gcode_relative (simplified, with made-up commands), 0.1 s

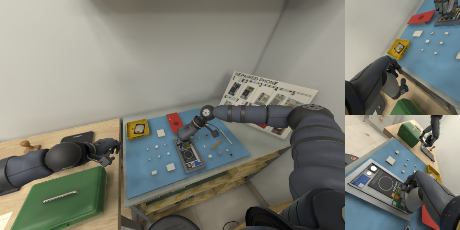R 454 -168 911, -1 3 -100, -6 100 3, 0, tips 18 38 106, 19 54 107, 6 43 70, -10 40 63, -21 39 56. L 440 167 968, 0 0 -100, -90 43 0, 6, tips 18 -32 106, 18 -61 108, 7 -43 74, -10 -40 66, -21 -39 59. Base. Camera 132 -21 1457, 71 -18 -68, -24 -97 0

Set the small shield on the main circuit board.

T1 G91 G1 X2.1 Y0.3 Z6.1 A0.0 B0.0 C0.0 S3.1
T2 G91 G1 X0.0 Y0.0 Z0.0 A0.0 B0.0 C0.0 S6.1
